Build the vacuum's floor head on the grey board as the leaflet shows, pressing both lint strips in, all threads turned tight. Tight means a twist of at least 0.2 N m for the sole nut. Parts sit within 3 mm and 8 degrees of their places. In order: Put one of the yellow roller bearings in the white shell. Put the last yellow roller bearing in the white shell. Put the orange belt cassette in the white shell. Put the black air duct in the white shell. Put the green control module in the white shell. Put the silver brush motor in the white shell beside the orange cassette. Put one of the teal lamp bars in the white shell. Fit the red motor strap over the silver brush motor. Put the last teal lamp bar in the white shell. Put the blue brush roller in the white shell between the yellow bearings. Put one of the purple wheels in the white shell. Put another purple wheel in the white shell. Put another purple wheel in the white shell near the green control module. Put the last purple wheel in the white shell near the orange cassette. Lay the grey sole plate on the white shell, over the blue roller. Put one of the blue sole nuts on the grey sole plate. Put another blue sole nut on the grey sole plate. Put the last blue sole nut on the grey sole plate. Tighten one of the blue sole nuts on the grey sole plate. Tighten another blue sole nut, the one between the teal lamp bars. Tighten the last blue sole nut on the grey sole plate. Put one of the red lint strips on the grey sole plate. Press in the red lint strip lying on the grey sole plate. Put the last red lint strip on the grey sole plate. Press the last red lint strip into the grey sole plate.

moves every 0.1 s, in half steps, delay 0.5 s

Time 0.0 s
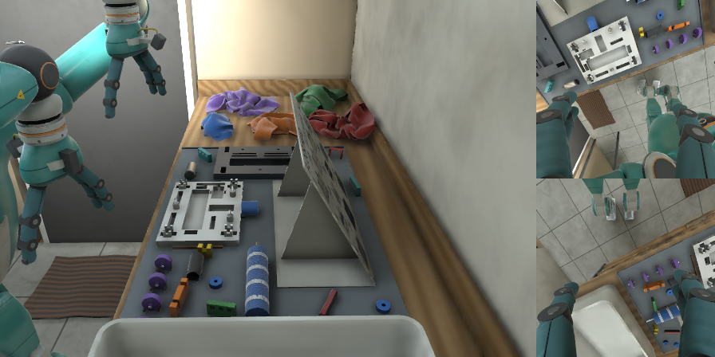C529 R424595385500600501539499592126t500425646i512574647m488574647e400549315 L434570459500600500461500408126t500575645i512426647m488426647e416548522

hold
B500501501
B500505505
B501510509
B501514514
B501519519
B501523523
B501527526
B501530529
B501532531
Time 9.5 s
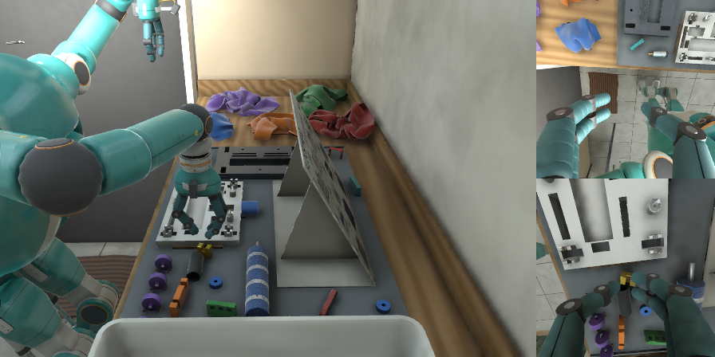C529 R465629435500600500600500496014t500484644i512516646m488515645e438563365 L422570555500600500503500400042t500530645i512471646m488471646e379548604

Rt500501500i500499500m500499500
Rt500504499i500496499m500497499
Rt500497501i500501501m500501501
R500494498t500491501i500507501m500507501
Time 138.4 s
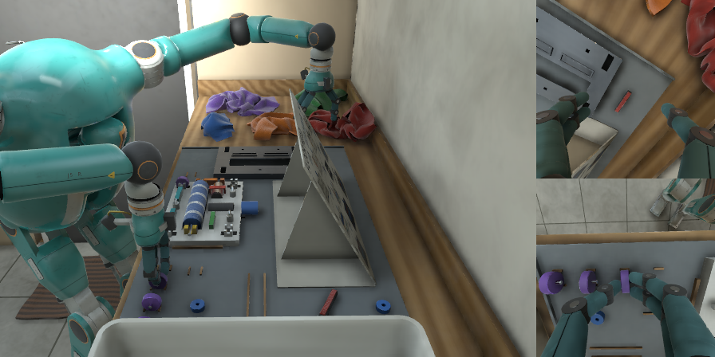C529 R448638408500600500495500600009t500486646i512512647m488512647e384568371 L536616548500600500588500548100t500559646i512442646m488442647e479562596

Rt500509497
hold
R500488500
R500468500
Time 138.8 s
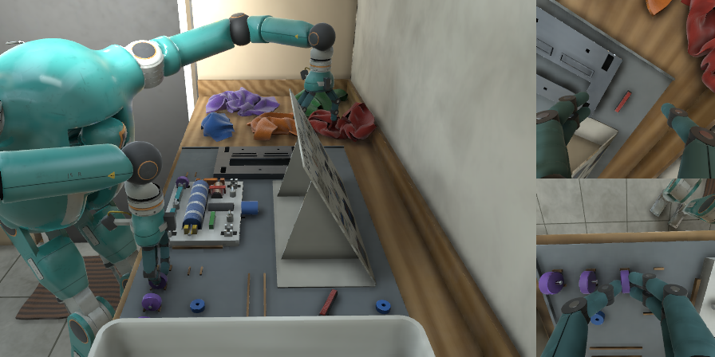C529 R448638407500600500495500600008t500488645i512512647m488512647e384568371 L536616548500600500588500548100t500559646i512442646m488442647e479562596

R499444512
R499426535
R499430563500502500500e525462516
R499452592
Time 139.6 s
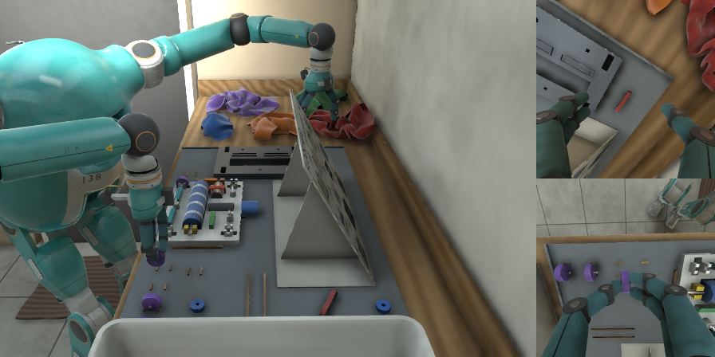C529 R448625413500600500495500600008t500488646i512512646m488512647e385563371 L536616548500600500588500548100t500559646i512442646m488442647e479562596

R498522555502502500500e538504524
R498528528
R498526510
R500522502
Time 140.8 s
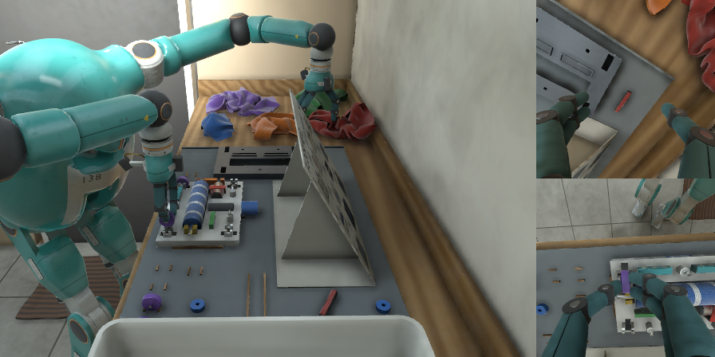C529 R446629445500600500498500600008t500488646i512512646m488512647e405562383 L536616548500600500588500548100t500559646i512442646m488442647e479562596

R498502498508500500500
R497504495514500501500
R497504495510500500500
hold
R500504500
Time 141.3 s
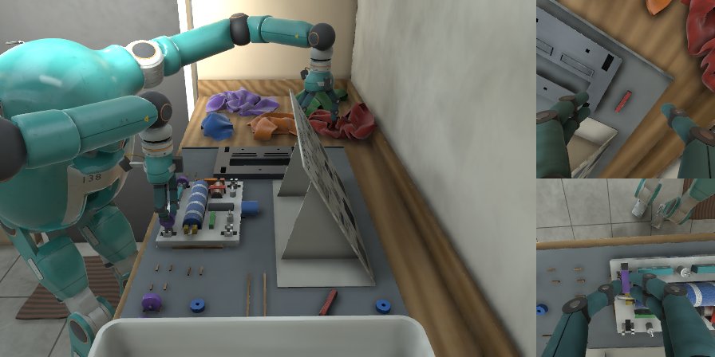C529 R446629445500600500498500600008t500488646i512512646m488512647e405563383 L536616548500600500588500548100t500559646i512442646m488442647e479562596

R500506500
R500508500
R500508500
hold
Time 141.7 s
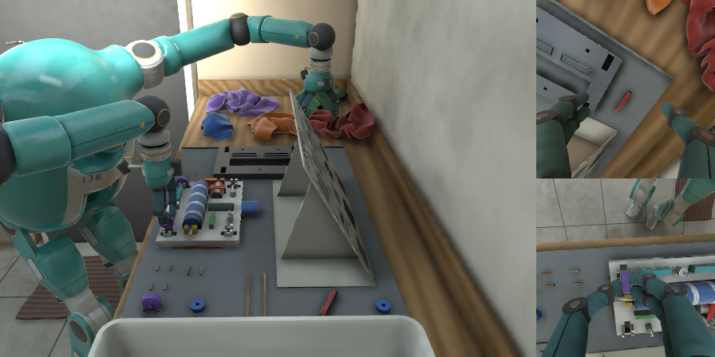C529 R445630445500600507498493600008t500488646i512512646m488512647e402564380 L536616547500600500588500548100t500559646i512442646m488442647e479562596

hold
hold
R500510500
R500518500
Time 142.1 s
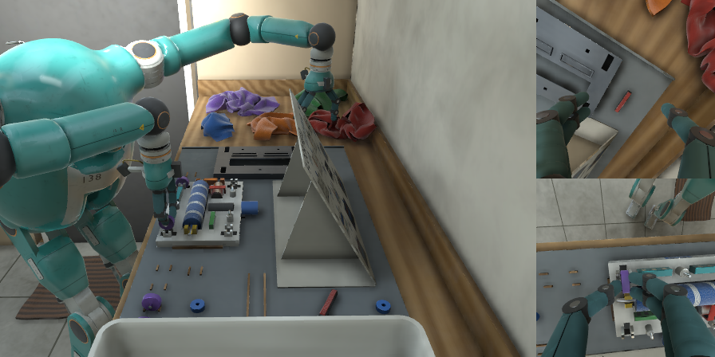C529 R445631445500600507498493600008t500488646i512512646m488512647e402565380 L536616548500600500588500548100t500559646i512442646m488442647e479562596

R500514500
R500506500
hold
hold
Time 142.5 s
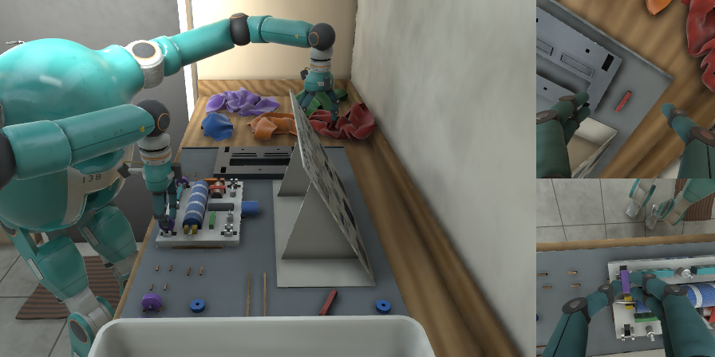C529 R445632445500600507498493600008t500488646i512512646m488512647e402566380 L536616548500600500588500548100t500559646i512442646m488442647e479562596

Rt500507497i500495498m500494498
Rt500502499i500498499m500498499
Rt500499500i500501500m500501500
Rt500498500i500502500m500502500
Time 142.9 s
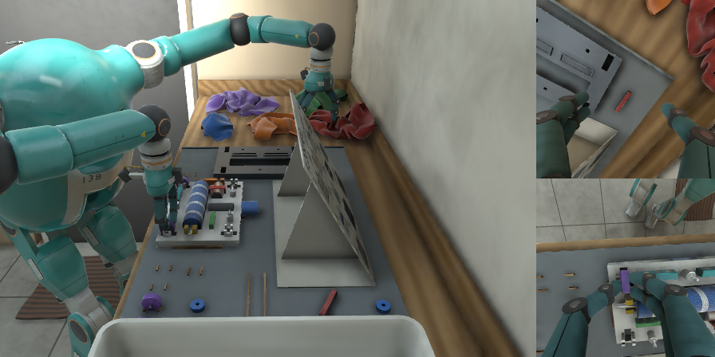C529 R445634445500600507498493600008t500488646i512512646m488512647e403567380 L536616548500600500588500548100t500559646i512442646m488442647e479562596

Rt500497500i500503500m500504500
Rt500497500i500504500m500504500
Rt500497500i500502500m500503500
Rm500501500
Ri500501500
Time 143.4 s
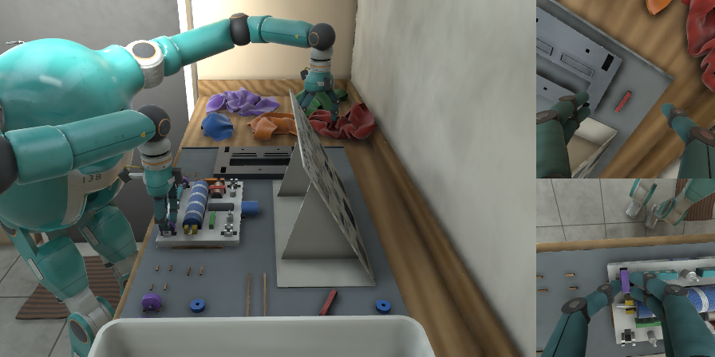C529 R445634445500600507498493600009t500486646i512513647m488513647e403567380 L536616548500600500588500548100t500559646i512442646m488442647e479562596

hold
hold
R501478494t500496500i500504500m500503500
R500456482
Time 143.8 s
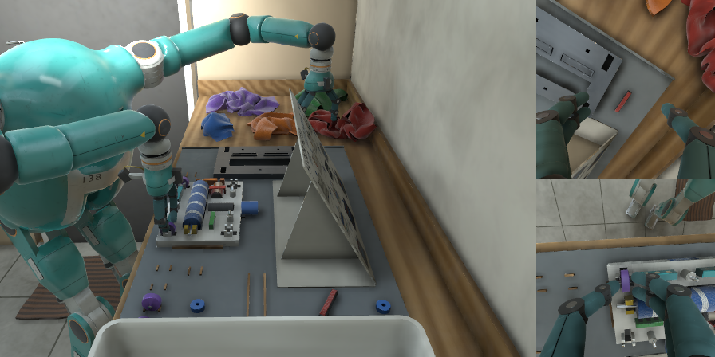C529 R445634445500600507498493600017t500483646i512516647m488517647e403567380 L536616548500600500588500548100t500559646i512442646m488442647e479562596

R502456443498500500500m500503500
R504468405496500501500i500501500e443478471
R505480382496502501500e433482469
R505490374496502501500e433492471
R504502376494500501500e443500478
R503508384494500501500e454500484
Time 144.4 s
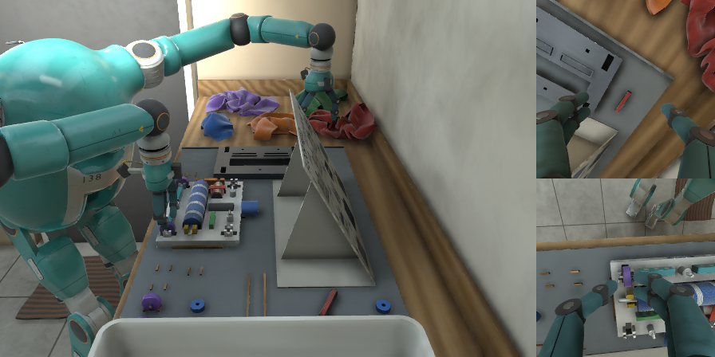C529 R446630443500600507498493600023t500480646i512519647m488519647e401565379 L536616548500600500588500548100t500559646i512442646m488442647e479562596

R503512398
R503516419496502499500
R501526449
R501528476496500499500
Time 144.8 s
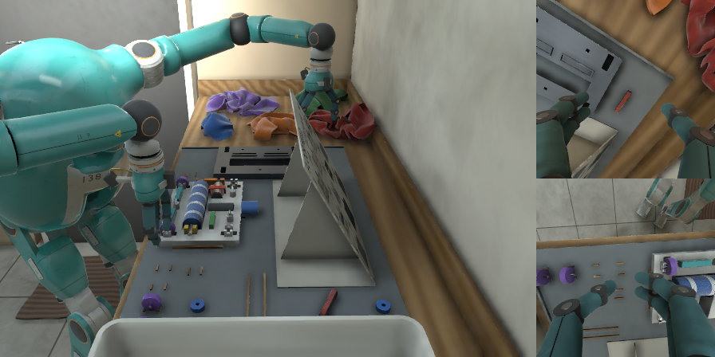C529 R447625419500600504499496600025t500478646i512520647m488520647e387561373 L536616548500600500588500548100t500559646i512442646m488442647e479562596

R502522492
R500512500
R500504500500500500500
hold
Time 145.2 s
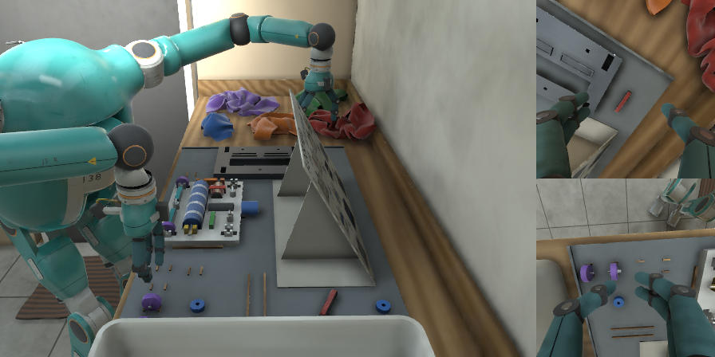C529 R448627397500600501499499600025t500478646i512520647m488520647e379562369 L536616548500600500588500548100t500559646i512442646m488442647e479562596

hold
R500514500
R500530500500498500500
R498532500
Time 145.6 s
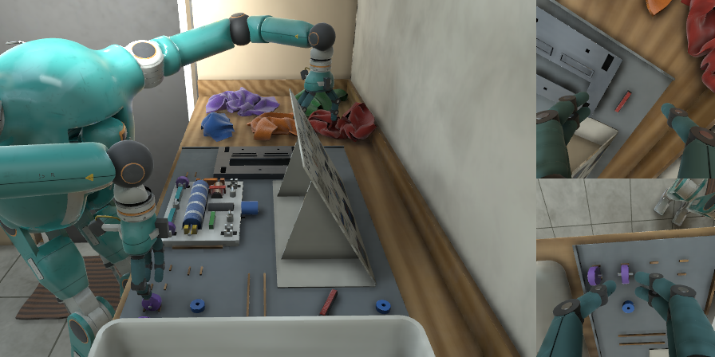C529 R449632394500600500499500600025t500478646i512520647m488520647e379565369 L536616548500600500588500548100t500559646i512442646m488442647e479562596

R500524500
R500514500
hold
hold
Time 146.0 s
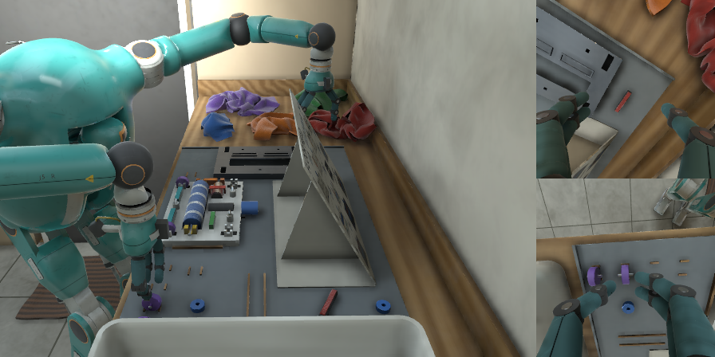C529 R449633394500600500499500600025t500478646i512520647m488520647e379565369 L536616548500600500588500548100t500559646i512442646m488442647e479562596

hold
Rt500506500i500495500m500494500
hold
Rt500506500i500495500
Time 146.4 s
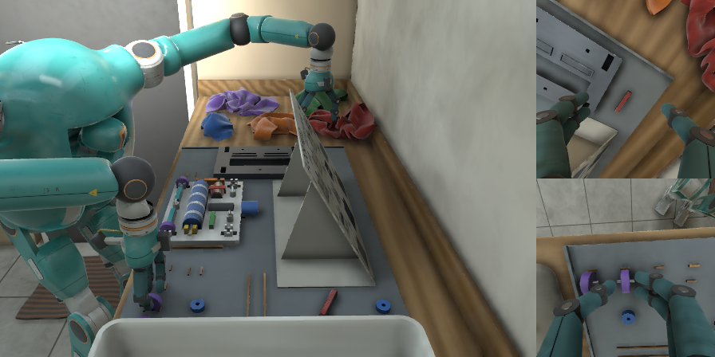C529 R449638393500600500498500600025t500478646i512520647m488520647e379568369 L536616548500600500588500548100t500559646i512442646m488442647e479562596

Rt500506500i500495500m500494500
Rt500506500i500495500m500494500
Rt500506500i500495500m500494500
Rt500502499i500499499m500498499
Rt500505497i500496498m500496498
R500502500t500509496i500494497m500494497
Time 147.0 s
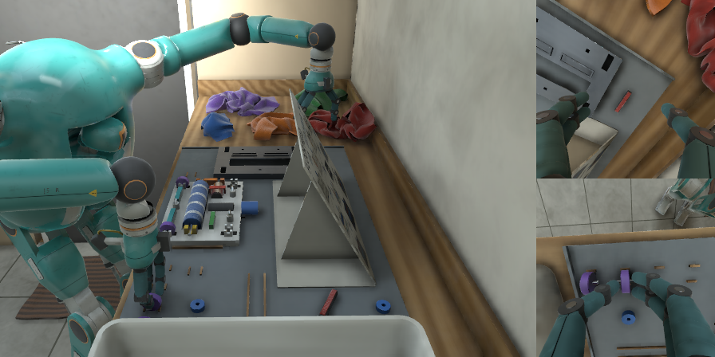C529 R449638393500600500498500600015t500484646i512516647m488515647e379568369 L536616548500600500588500548100t500559646i512442646m488442647e479562596

Rt500510496i500493498m500493497
Ri500493498m500493497
Rm500492497
hold
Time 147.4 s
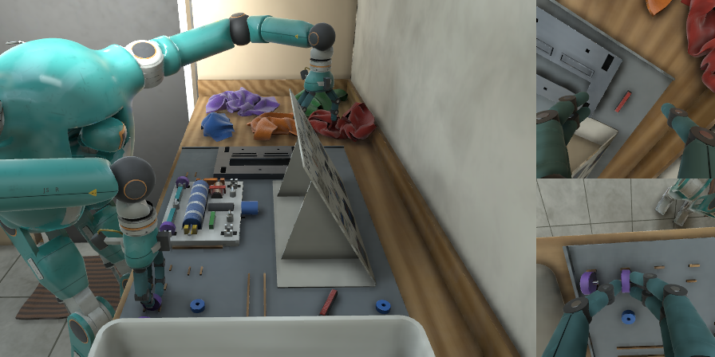C529 R449638393500600500498500600009t500487647i512513647m488512648e379568369 L536616548500600500588500548100t500559646i512442646m488442647e479562596

hold
R500480502
R503458505
R514438519
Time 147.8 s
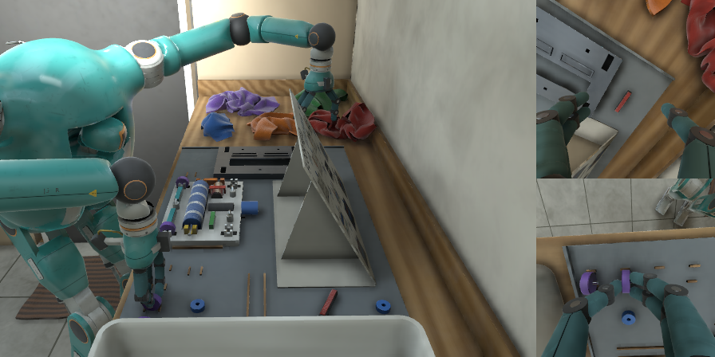C529 R449639393500600500498500600008t500488646i512513647m488512647e379568369 L536616548500600500588500548100t500559646i512442646m488442647e479562596

R526430540e530470513
R541442564e555472522 Le498494502
R552460583
R558476592
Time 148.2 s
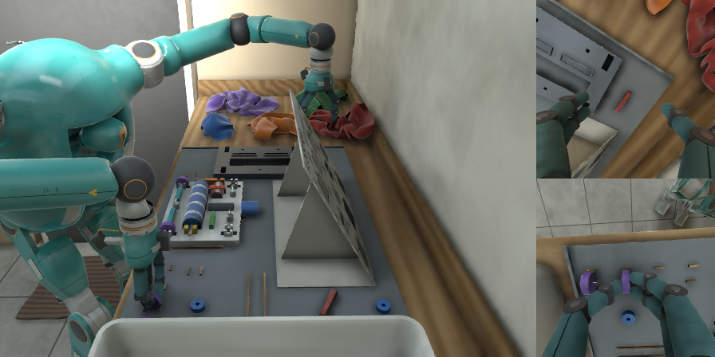C529 R449637394500600500498500600008t500488646i512513647m488512647e379567369 L536616548500600500588500548100t500559646i512442646m488442647e479562596

R557494594
R559498595e581500550
R559500595e580494558
R554504589
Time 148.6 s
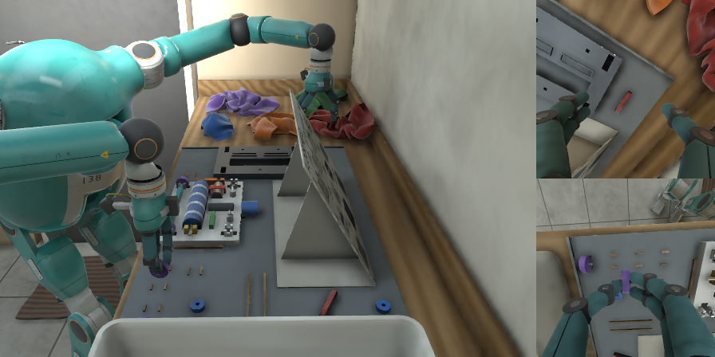C529 R454624402500600500498500600008t500488646i512513647m488512647e385562372 L536617548500600501588500548100t500559646i512442646m488442647e479562596

R550508580
R543514569498498498500
R532518552
R520524531
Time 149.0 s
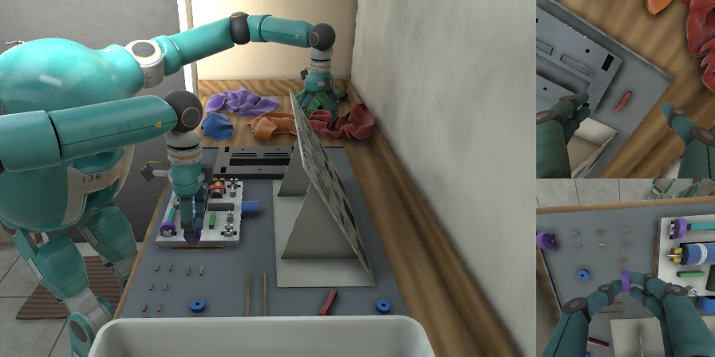C529 R466621423500600500498500600008t500488646i512513647m488512647e404561382 L536616548500600501588500548100t500559646i512442646m488442647e479561596

R509526514
R503522505
R500516502
R500510500
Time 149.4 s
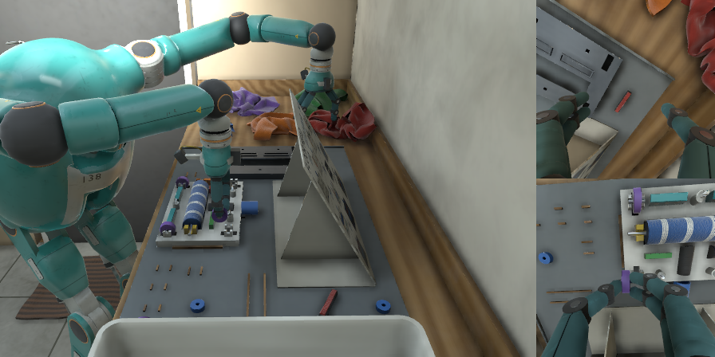C529 R476622441500600500498500600008t500488646i512513647m488512647e418562395 L536616548500600501588500548100t500559646i512442646m488442647e479561596

R500506500
R500504500
hold
hold
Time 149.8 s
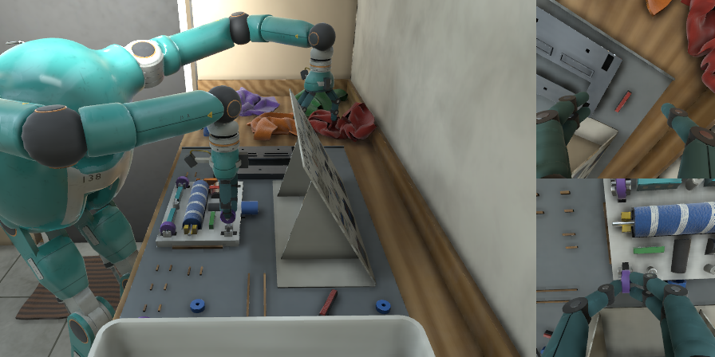C529 R479627446500600499498501600008t500488646i512513647m488512647e421565399 L536616548500600500588500548100t500559646i512442646m488442647e479561596

hold
hold
R500500500498500500500
R498498498494500501500
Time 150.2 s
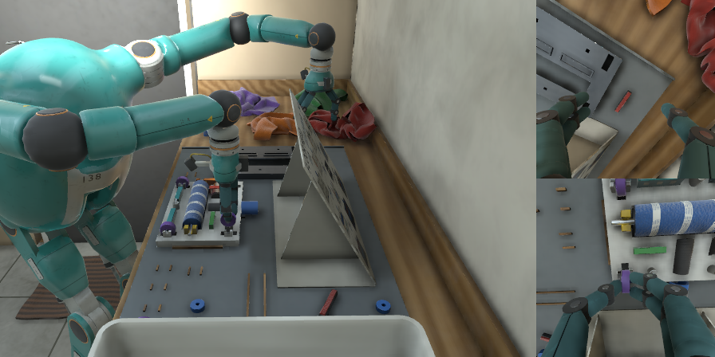C529 R479629446500600500498500600008t500488646i512513647m488512647e421566399 L536616548500600500588500548100t500559646i512442646m488442647e479561596

R498500500
R500502500498500500500
R500506500
R500506500
R500508500
R500508500
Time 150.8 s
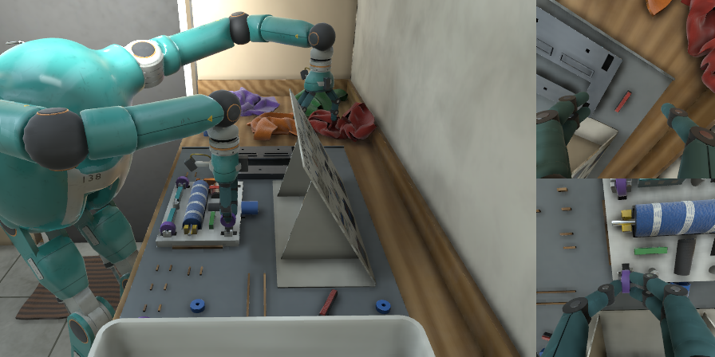C529 R479629446500600497497503600008t500488646i512513647m488512647e422566399 L536616548500600500588500548100t500559646i512442646m488442647e479561596

R500506500
hold
hold
hold
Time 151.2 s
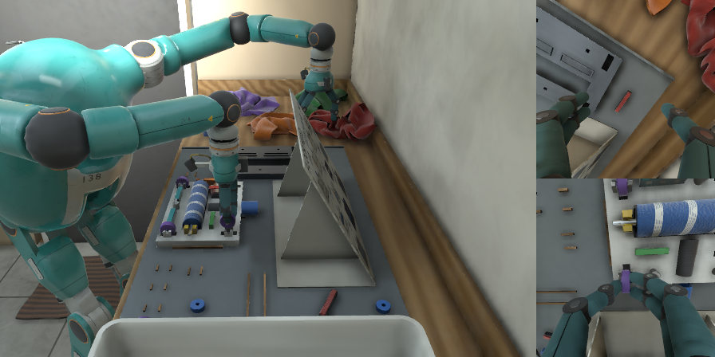C529 R479630446500600497497503600008t500488646i512513647m488512647e422566400 L536616548500600500588500548100t500559646i512442646m488442647e479561596

R500510500
R500520500e502502502
R500516500e502502502
R500506500
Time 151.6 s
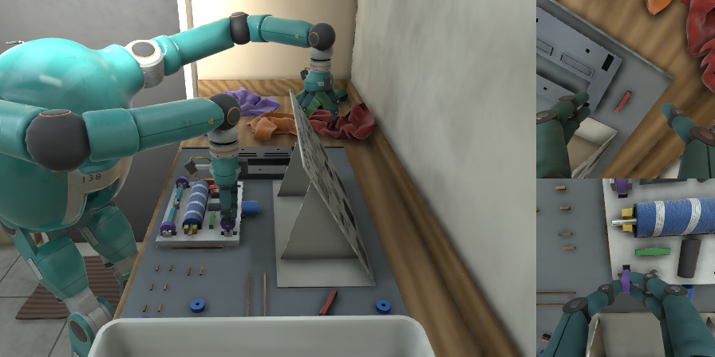C529 R479631446500600497497503600008t500488646i512513647m488512647e422567400 L536616548500600500588500548100t500559646i512442646m488442647e479561596

hold
hold
R500500500
hold
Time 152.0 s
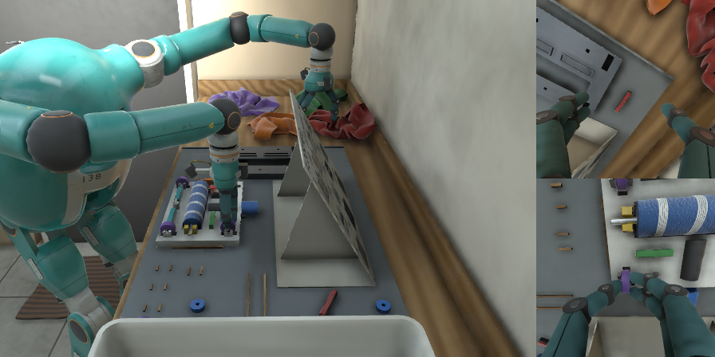C529 R479634446500600496497504600008t500488646i512513647m488512647e422568400 L536616548500600500588500548100t500559646i512442646m488442647e479561596

Rt500507497i500494498m500494498
Rt500502499i500498499m500498499
Rt500499500i500501500m500501500
Rt500498500i500502500m500502500
Rt500497500i500504500m500503500
Rt500496500i500504500m500504500
Ri500503500
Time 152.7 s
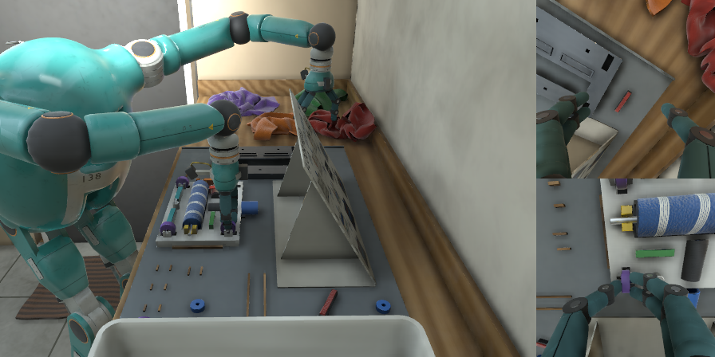C529 R479634446500600497497503600008t500488646i512513647m488512647e422568400 L536616548500600500588500548100t500559646i512442646m488442647e479561596

Ri500501500
hold
hold
R499480496t500496500i500503500m500503500
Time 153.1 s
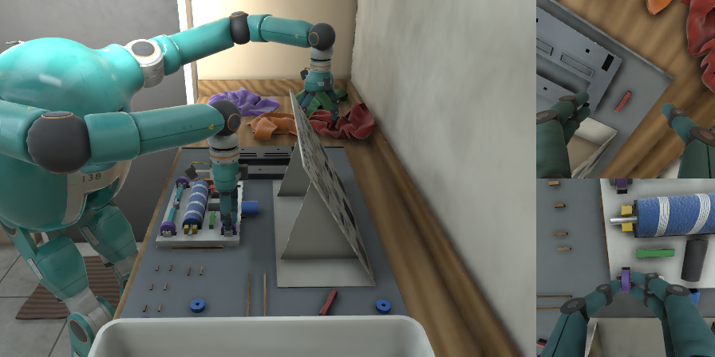C529 R479634446500600497497503600014t500485646i512516647m488515647e422568400 L536616548500600500588500548100t500559646i512442646m488442647e479561596

R495460487
R479454457
R463464425502502500500
R453478404e431484432
R449490395502502500500e426488435
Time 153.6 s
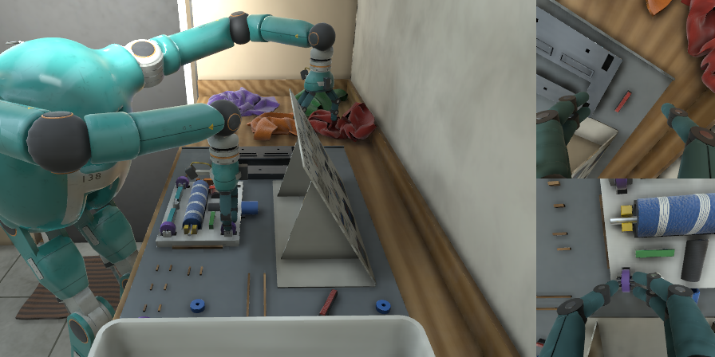C529 R479634446500600497497503600019t500482646i512518647m488517647e422568400 L536616548500600500588500548100t500559646i512442646m488442647e479561596

R447496393e421492440
R447498394502502502500
R447500394502504502500
R447502394
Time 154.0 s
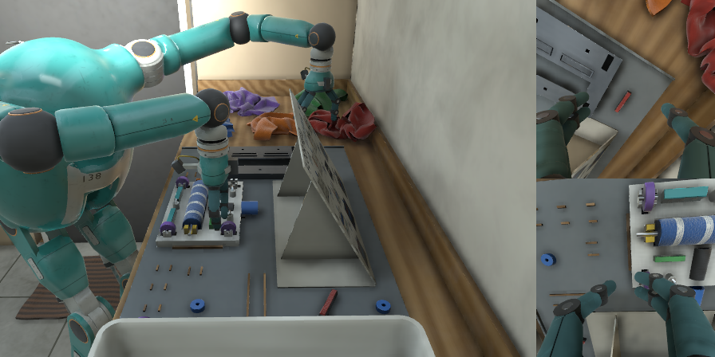C529 R473625434501600497498503600025t500478646i512520647m488520647e415564392 L536616548500600500588500548100t500559646i512442646m488442647e479561596

R449504397502502500500
R453508404
R460512420e446496484
R468518438500502500500
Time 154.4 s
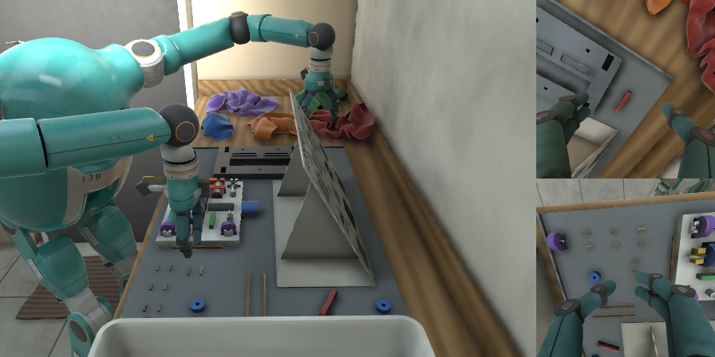C529 R462624410500600498500502600025t500478646i512520647m488520647e398562378 L536616548500600500588500548100t500559646i512442646m488442647e479561596

R480524459
R490530479
R497520493
R500510500
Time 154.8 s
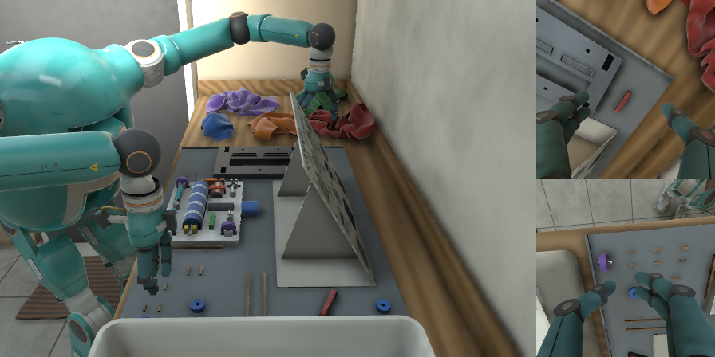C529 R452626388500600500501500600025t500478646i512520647m488520647e381563370 L536616548500600500588500548100t500559646i512442646m488442647e479561596

hold
hold
hold
R500516500500496500500
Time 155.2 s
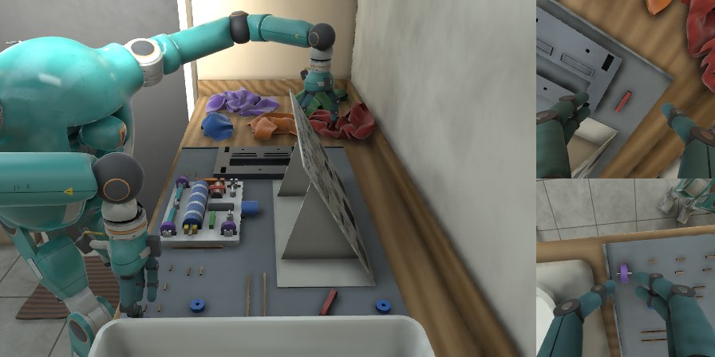C529 R449631380500600500502500600025t500478646i512520647m488520647e375564368 L536616548500600500588500548100t500559646i512442646m488442647e479560596

R500530498500492500500
R498532498
R500524500
R500514502
R500504500
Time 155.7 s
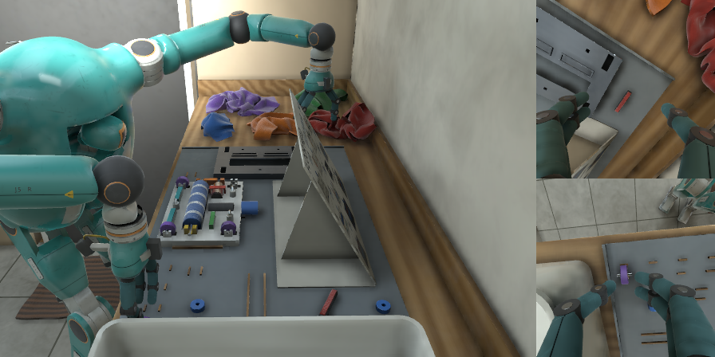C529 R449632380500600500502500600025t500478646i512520647m488520647e375564368 L536616548500600500588500548100t500559646i512442646m488442647e479560596

hold
hold
Rt500506500i500494500m500494500
hold
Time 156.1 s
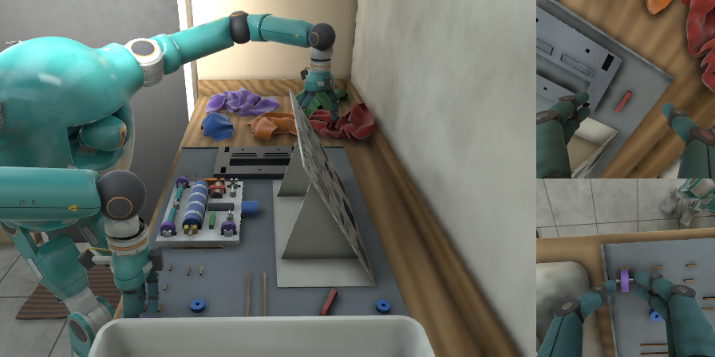C529 R449638380500600500498500600025t500478646i512520647m488520647e376567368 L536616548500600500588500548100t500559646i512442646m488442647e479560596

Rt500506499i500494499m500493499
Rt500506499i500494499m500493499
Rt500506500i500494500m500494500
Rm500495500
Rt500502499i500499499m500498499
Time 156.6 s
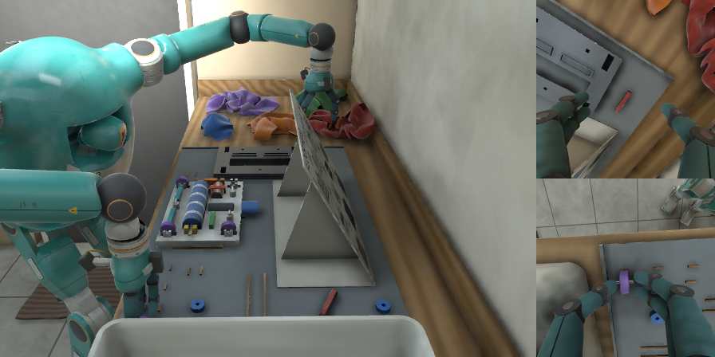C529 R449638380500600500499500600020t500481646i512518647m488518647e376567368 L536616548500600500588500548100t500559646i512442646m488442647e479560596

Rt500505497i500497498m500496498
Rt500508496i500495497m500494497
Rt500509496
Rt500509496i500493497m500493497
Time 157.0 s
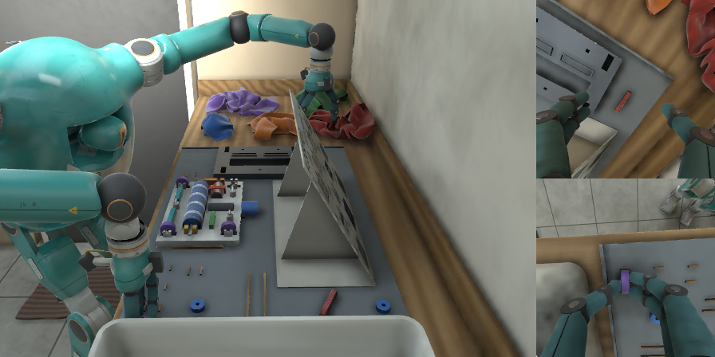C529 R449638380500600500499500600009t500486646i512513647m488512647e376567368 L536616548500600500588500548100t500559646i512442646m488442647e479560596

Ri500493498
hold
hold
R500476500
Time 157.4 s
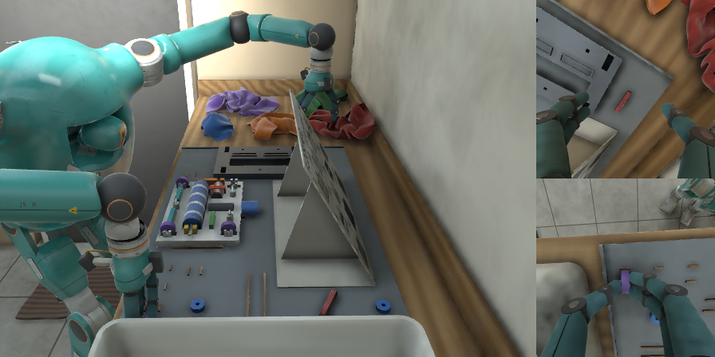C529 R449638380500600500499500600008t500487645i512512646m488511647e376567368 L536616548500600500588500548100t500559646i512442646m488442647e479560596

R497448503
R481422512
R460414526
R434436541e443460498 Le500500498
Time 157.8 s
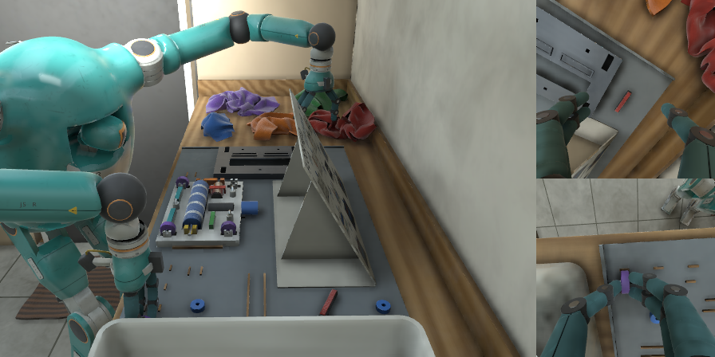C529 R449638380500600500499500600008t500487645i512512647m488511647e376567368 L536616548500600500588500548100t500559646i512442646m488442647e479560596

R413468553e429468499
R413494553502500502500
R429508544
R452522531
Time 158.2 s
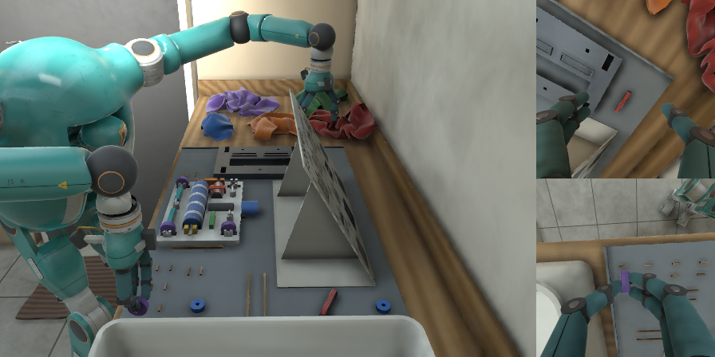C529 R446626382501600500498500600008t500487645i512512647m488511647e373563368 L537616548500600500588500548100t500559646i512442646m488442647e479560596

R474526517
R488518508
hold
hold
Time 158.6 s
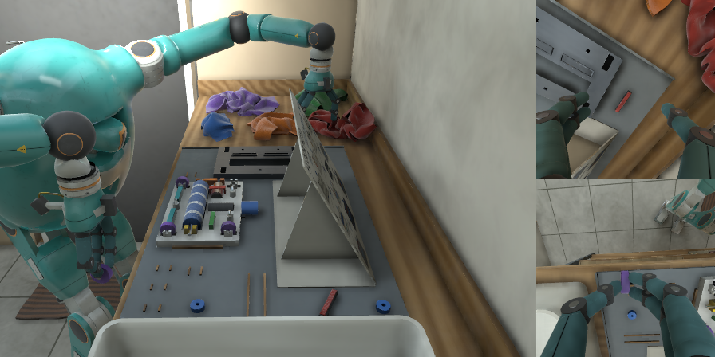C529 R428620392501600499498501600008t500487645i512512647m488511647e359557367 L536616548500600500588500548100t500559646i512442646m488442647e479561595

hold
B500499502
B500496507
B501491515
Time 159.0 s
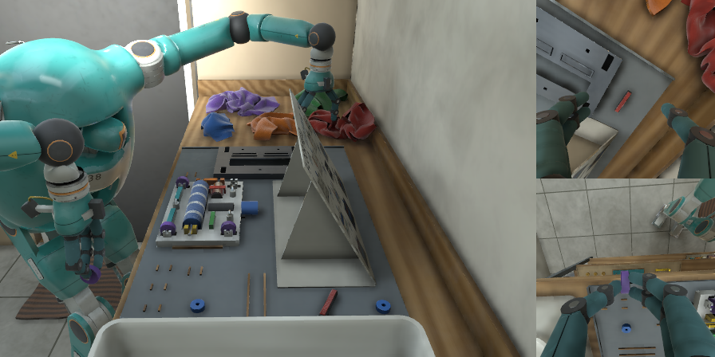C529 R423624395500600500498500600008t500487645i512512647m488511647e354557367 L536616548500600500588500548100t500559646i512442646m488442647e479560595

B502487523
B503483530
B503479537
B504476544
B505473549
B505470554
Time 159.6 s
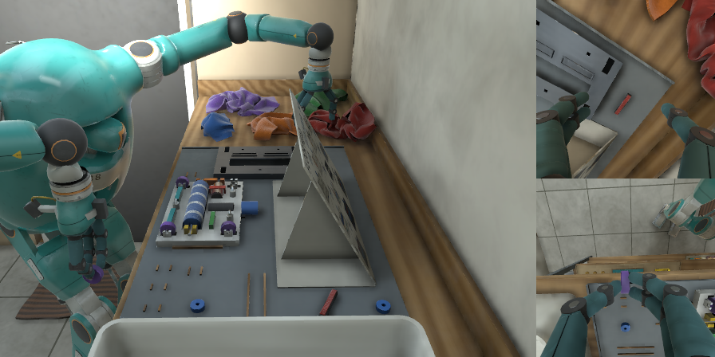C529 R425624395500600500496500600008t500487645i512512647m488511647e357557365 L535616550500600500586500550100t500559646i512442646m488442647e476561596

B505467559
B506466562
B507464564
B507463566
